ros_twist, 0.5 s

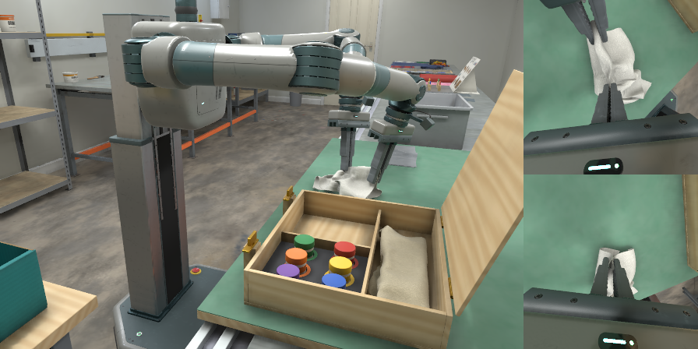R 630 3 55, -22 -2 -97, -58 -80 15, 10. L 542 65 59, 5 -23 -97, -63 -76 15, 3. Base. Camera 681 -1084 447, -32 88 -35, 94 34 1

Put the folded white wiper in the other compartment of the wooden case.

right_twist: {linear: {x: 0.036, y: 0.052, z: -0.038}, angular: {x: -0.06, y: 0.03, z: 0.00}}
right_gripper: {position: 0.007}
left_twist: {linear: {x: 0.037, y: 0.054, z: -0.037}, angular: {x: -0.06, y: 0.04, z: 0.00}}
left_gripper: {position: 0.001}
cmd_vel: {linear: {x: 0.000, y: 0.000}, angular: {z: 0.000}}
